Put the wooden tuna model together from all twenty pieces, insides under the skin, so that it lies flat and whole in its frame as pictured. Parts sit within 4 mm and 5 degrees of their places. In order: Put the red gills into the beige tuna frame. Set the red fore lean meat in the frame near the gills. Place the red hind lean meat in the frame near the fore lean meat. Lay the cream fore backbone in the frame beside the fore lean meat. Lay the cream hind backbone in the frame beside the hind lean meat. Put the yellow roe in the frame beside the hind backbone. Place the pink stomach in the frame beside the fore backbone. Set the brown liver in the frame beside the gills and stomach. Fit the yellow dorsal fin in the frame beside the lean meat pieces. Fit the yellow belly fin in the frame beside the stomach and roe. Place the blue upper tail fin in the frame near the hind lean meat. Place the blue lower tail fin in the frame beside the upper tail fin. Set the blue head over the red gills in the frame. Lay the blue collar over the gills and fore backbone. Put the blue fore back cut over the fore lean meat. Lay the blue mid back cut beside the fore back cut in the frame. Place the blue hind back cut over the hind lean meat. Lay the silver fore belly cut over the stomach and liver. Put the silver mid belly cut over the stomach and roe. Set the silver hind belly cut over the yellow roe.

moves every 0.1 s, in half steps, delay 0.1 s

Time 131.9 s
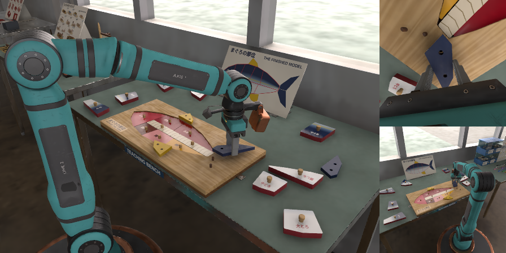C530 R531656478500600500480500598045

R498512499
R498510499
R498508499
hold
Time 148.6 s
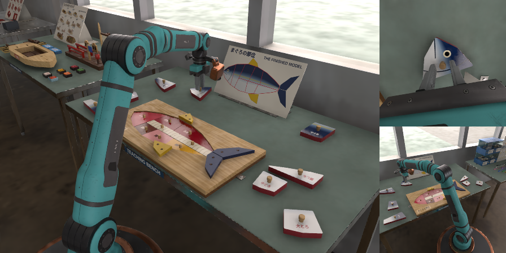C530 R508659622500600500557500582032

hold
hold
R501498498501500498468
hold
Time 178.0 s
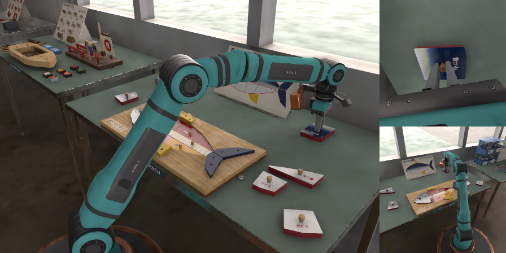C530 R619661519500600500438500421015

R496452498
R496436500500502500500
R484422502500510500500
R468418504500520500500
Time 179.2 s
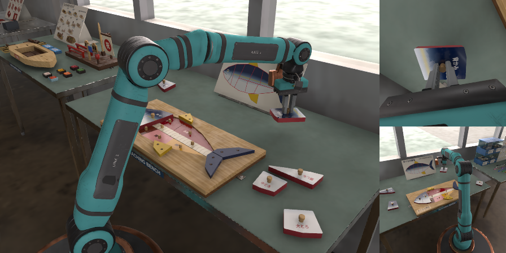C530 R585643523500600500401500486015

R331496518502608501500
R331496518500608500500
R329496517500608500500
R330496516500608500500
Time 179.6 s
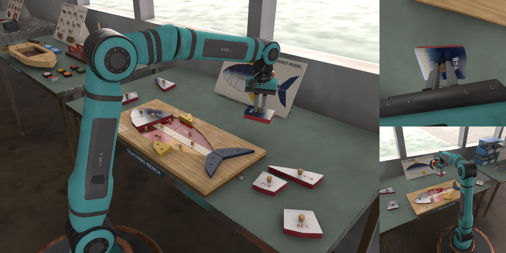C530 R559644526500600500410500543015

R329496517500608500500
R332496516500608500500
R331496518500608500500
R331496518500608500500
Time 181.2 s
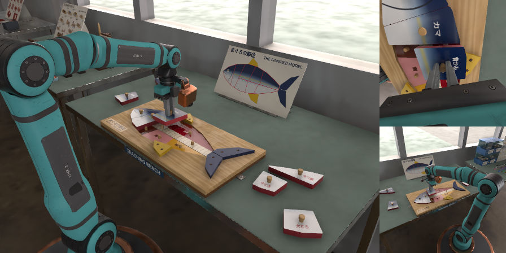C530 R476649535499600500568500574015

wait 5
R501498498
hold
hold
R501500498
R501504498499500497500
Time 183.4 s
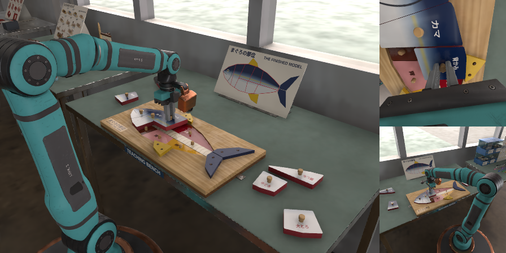C530 R476654535500600500568500574015

R500508500
R500506500
R498504499
hold
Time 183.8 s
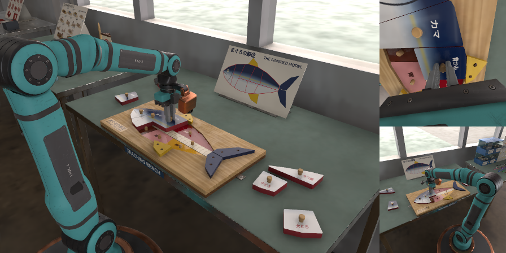C530 R476656535500600500568500574015

hold
R500500500500500500517
hold
hold
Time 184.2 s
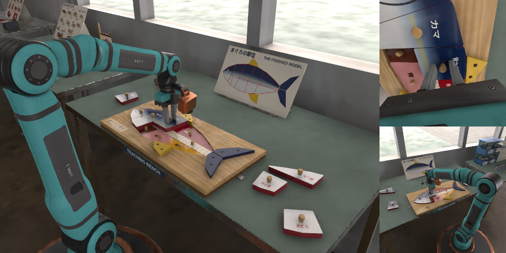C530 R476656535500600500568500574032

R499498497
R499496497
R499482497
R498466499
R492456509
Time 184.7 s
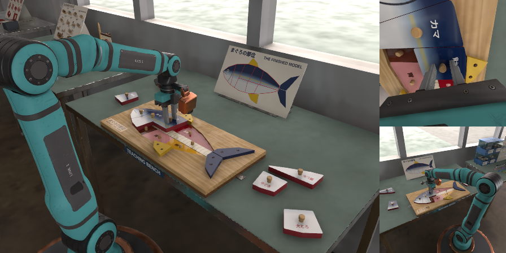C530 R476656535500600499568500574032

R480454522500498500500
R461462549500496500500
R441472575502494501500
R421484603502492501500
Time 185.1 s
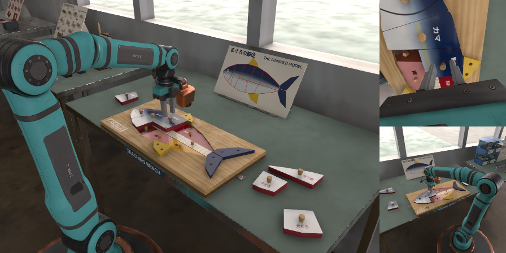C530 R473649540501600499567500574032

R406490621502492501500
R397494632500492500500
R394496635500492500500
R390498638502490501500
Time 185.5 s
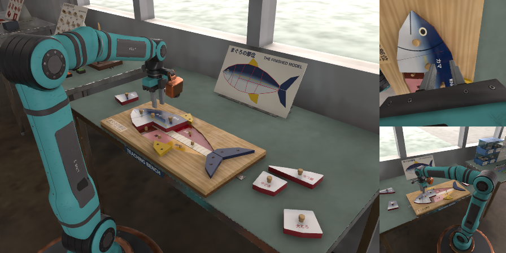C530 R461647555501600500564500577032

R390498638501490503500
R390498638501490503500
R392500639501490503500
R393504637502490501500
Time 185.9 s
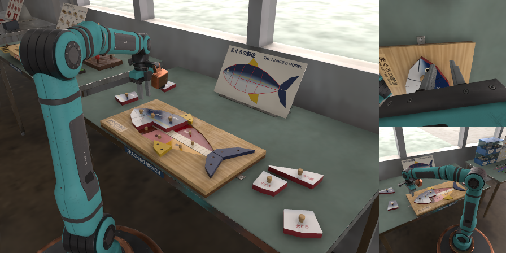C530 R444647577501600499560500580032

R394510635502490501500
R401516627502492501500
R411522614502492501500
R431524588
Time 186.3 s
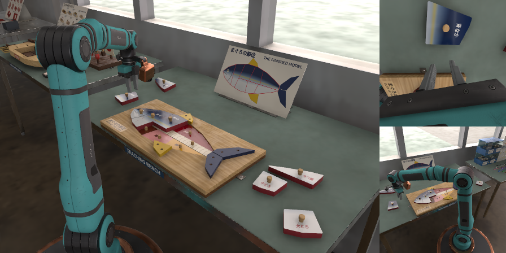C530 R428649598501600499556500583032

R452520560501496503500
R473512532
R487506514
hold
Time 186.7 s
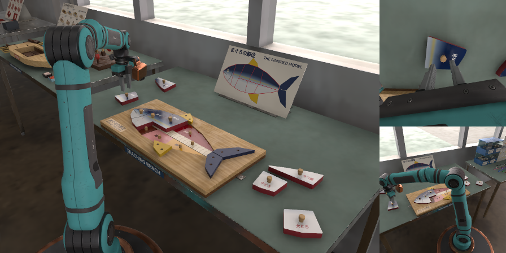C530 R419652610500600499554500584032

R500498500
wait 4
R502496496
hold
hold
R502510496
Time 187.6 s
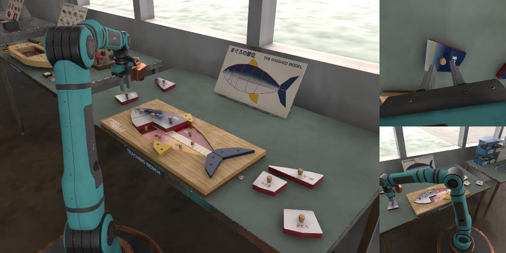C530 R418653611500600500554500584032

R503524497
R503538497
R502542496
R499536497
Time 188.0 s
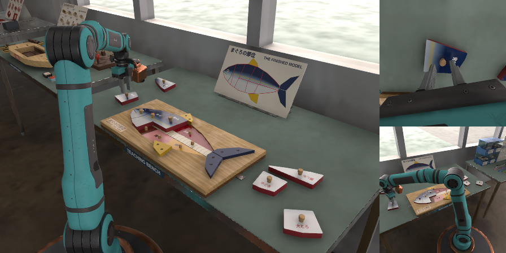C530 R418656611500600500554500584032

R499526497
R501514498
hold
hold
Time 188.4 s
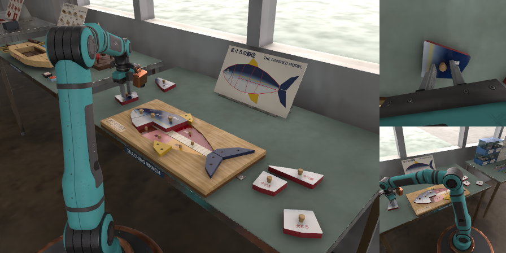C530 R418661611500600500554500584032

R501498498501500498468
hold
hold
hold
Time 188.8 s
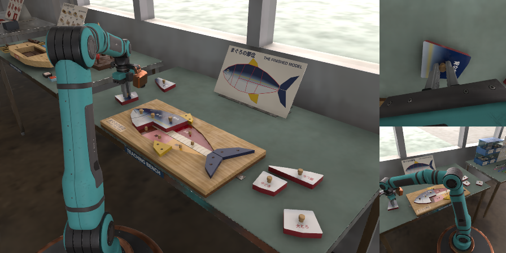C530 R419661611500600500554500584015

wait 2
R499486497
R499474497
R499454497
R502436494
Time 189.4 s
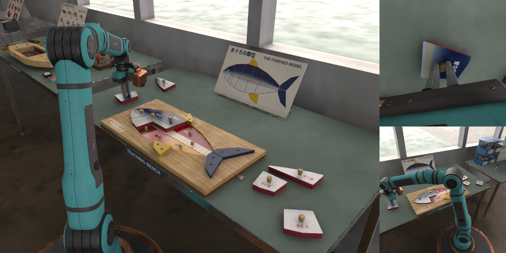C530 R418660611501600500554500584015

R510422487
R519418476500498500500
R537430451500496500500
R556446426
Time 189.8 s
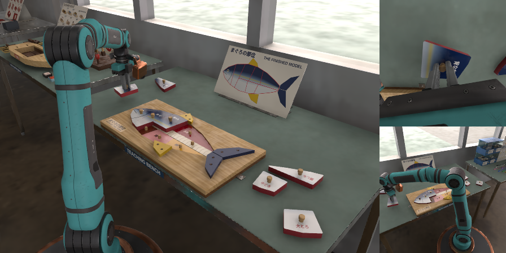C530 R421647608501600500553500585015

R576466400500494500500
R590478382500494500500
R597488372500492500500
R598494368500492500500
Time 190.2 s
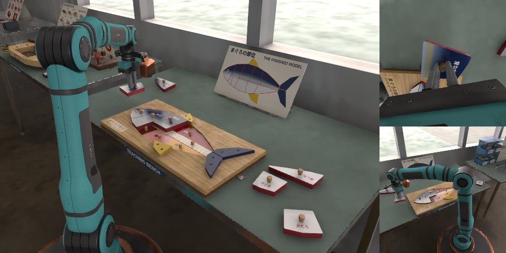C530 R432644594500600500551500586015

R599496366500492500500
R599498366
R602498365498494499500
R602498365498494499500
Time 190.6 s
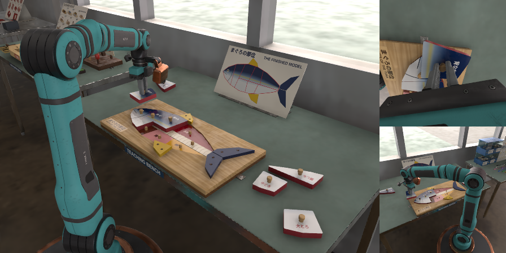C530 R447643574500600500547500588015

R602498365499492497500
R599498366499492497500
R599496366501492498500
R601498367498492499500
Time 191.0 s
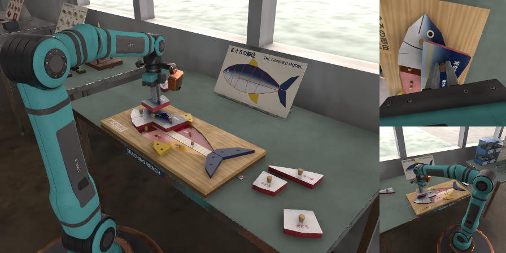C530 R463643553500600500544500590015

R601498367498492499500
R600498369
R593504377499494497500
R583510390499494497500
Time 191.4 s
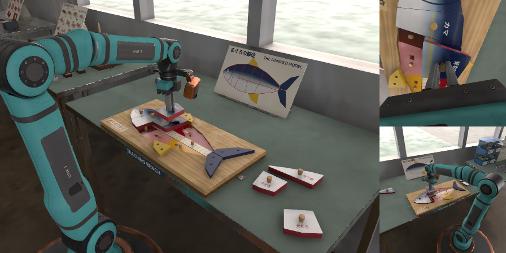C530 R478643533499600500540500592015

R563520414
R546526439
R526526465500498500500
R512524481
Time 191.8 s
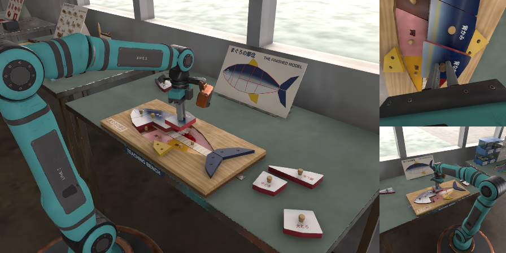C530 R488647520500600500538500593015

R503516493
hold
hold
hold
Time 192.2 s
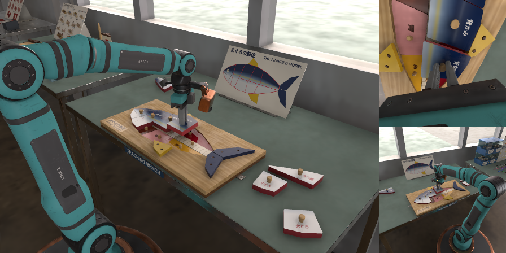C530 R489649519500600500537500593015

hold
hold
hold
R497498501
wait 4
R498500499
R498504499
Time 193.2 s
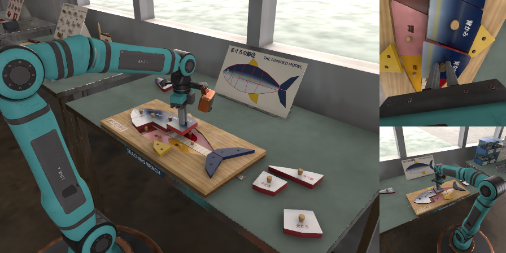C530 R489650519500600500537500593015

R497508501
R498510499
R498508499
R498508499
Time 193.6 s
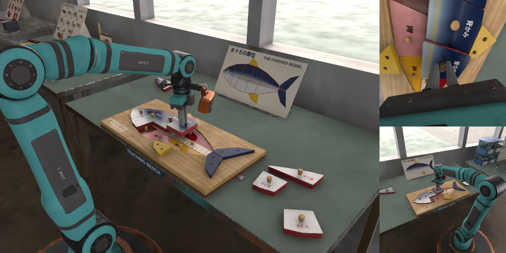C530 R489651519500600500537500593015

R497506501
R497506501
R498506499
R498508499
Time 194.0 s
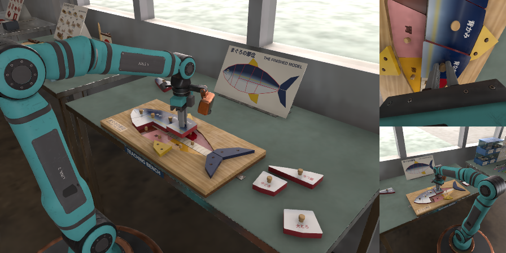C530 R489653519500600500537500593015

R499508497
R498508499
R498508499
R498508499
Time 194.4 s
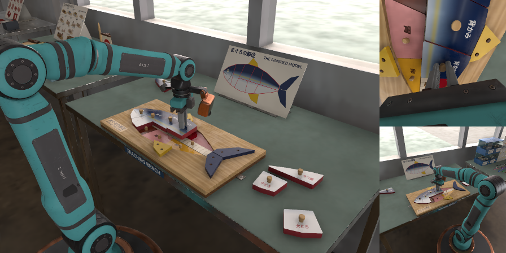C530 R489654519500600500537500593015

R498508499
R498506499
R500504500
hold
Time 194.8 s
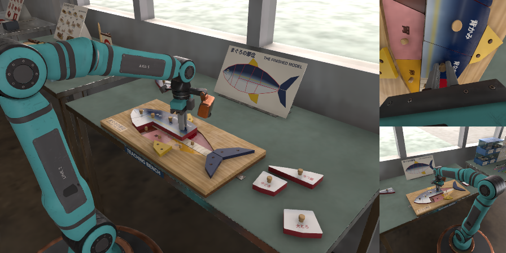C530 R489656519500600500537500593015

hold
hold
R499500497500500500517
hold
hold
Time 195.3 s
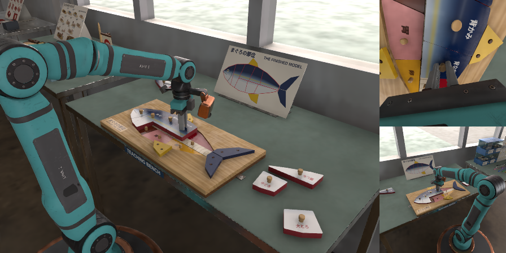C530 R489656519500600500537500593016

hold
R498494499
R498480499
R497466501
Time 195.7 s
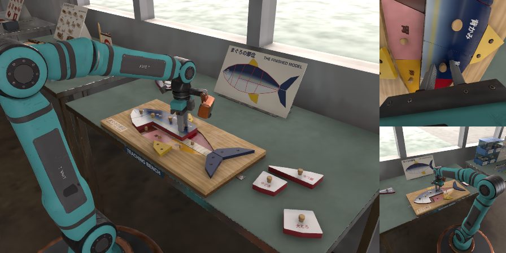C530 R489656519500600500537500593032

R497456512
R493456527501502498500
R487464560
R479474593500502500500
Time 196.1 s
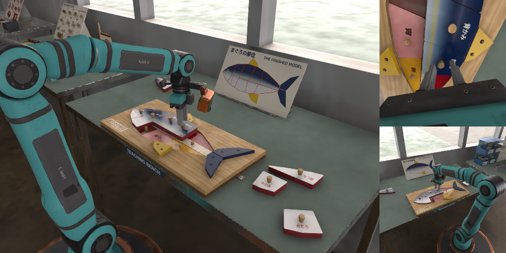C530 R488650522500600500538500593032

R472482625500502500500
R466490649500504500500
R463494661500504500500
R463496667
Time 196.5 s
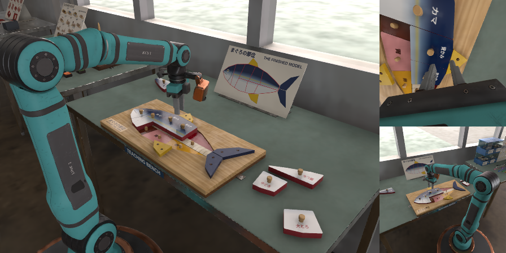C530 R485647541501600500539500592032

R462498669502504501500
R462498669
R462498669502504501500
R464498670502504501500
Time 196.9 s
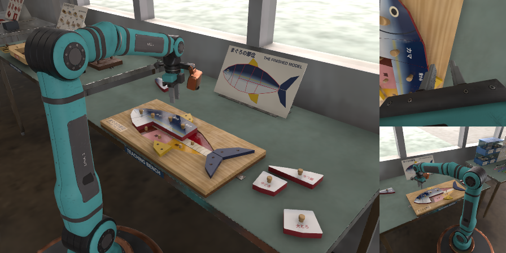C530 R479647567501600499541500591032

R464498670
R464500670502504501500
R462498669502504501500
R462498669502504501500
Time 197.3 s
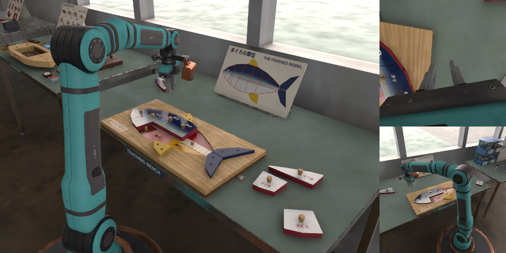C530 R473647594501600499543500590032

R464498670502504501500
R464500668
R464504668502504501500
R463510665
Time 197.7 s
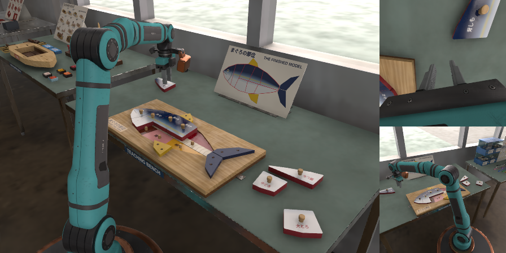C530 R468647620501600499545500590032

R466516653502504501500
R469522637
R479522604
R484520572502502501500
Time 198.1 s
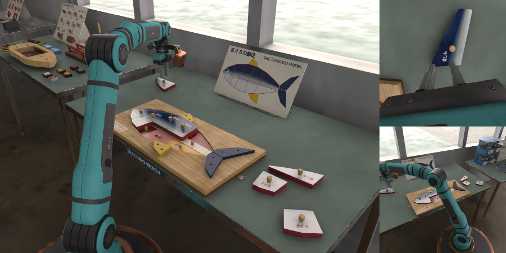C530 R462650644500600499546500589032

R491512540
hold
hold
hold
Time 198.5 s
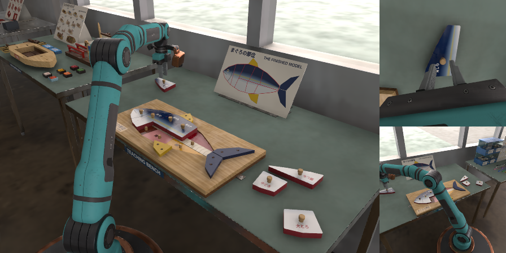C530 R461653652500600500547500588032

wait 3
R502496496
hold
hold
R502510496
R502524496
R502538496
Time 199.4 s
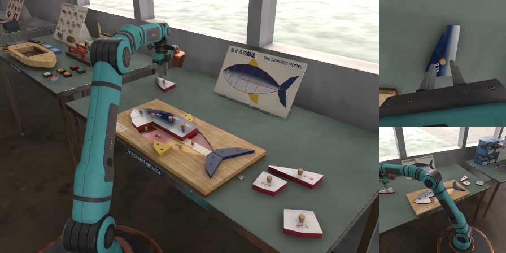C530 R461653651500600500547500588032

R502544496
R501536498
R501526498
hold
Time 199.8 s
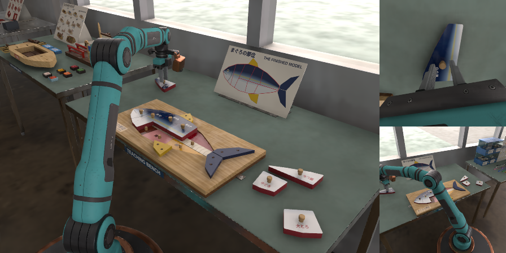C530 R461659651500600500547500588032

hold
hold
R501498498500500500468
hold
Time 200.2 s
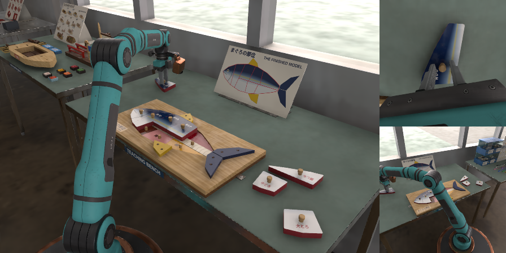C530 R461661651500600500547500588032

hold
hold
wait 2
R500486496
R500474496
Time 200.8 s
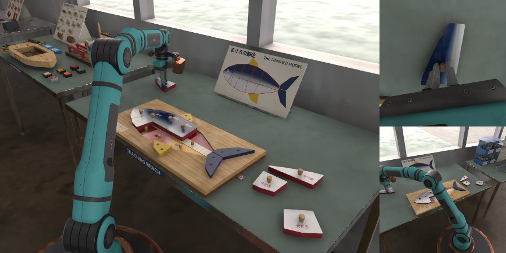C530 R461661651500600500547500588015

R502452496
R502436496
R504422486500492500500
R509420469500484500500
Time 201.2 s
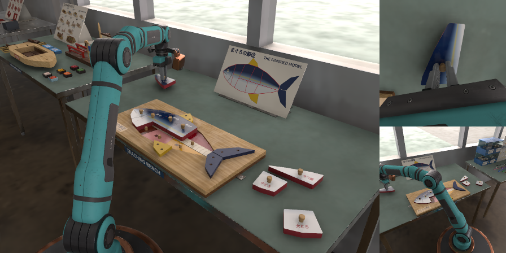C530 R461655651500600500547500588015

R516428437500466500500
R525446406500448500500
R534466377500430500500
R540478356500418500500
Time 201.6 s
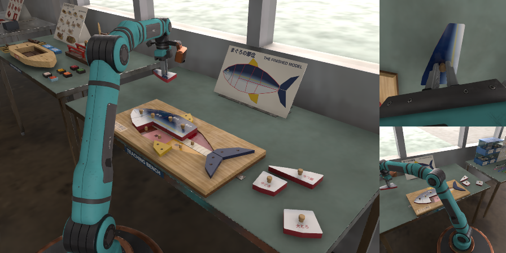C530 R464645642500600500529500596015

R544488343500410500500
R545492336500406500500
R546494334500406500500
R546496334500406500500
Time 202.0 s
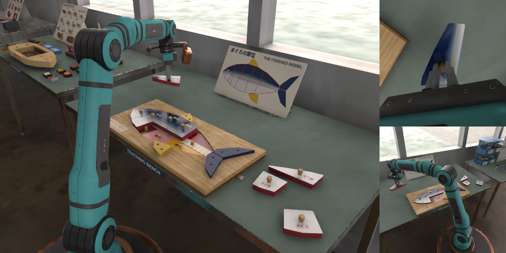C530 R471643618500600500481500598015

R546496334501406498500
R546496334500404500500
R546496334501404498500
R546496334498404499500
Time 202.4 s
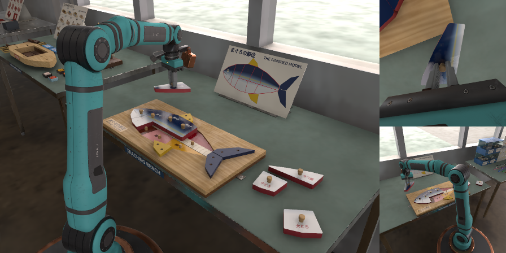C530 R479643590500600501431499572015

R546498334498406499500
R546496334498406499500
R545498336500406500500
R545496336500404500500
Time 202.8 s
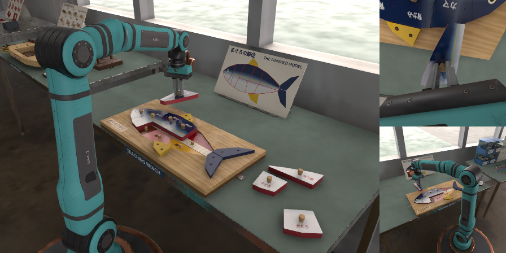C530 R485643567500600500406500535015

R545498336500404500500
R545496336498404499500
R546498334498406499500
R546496334498406499500
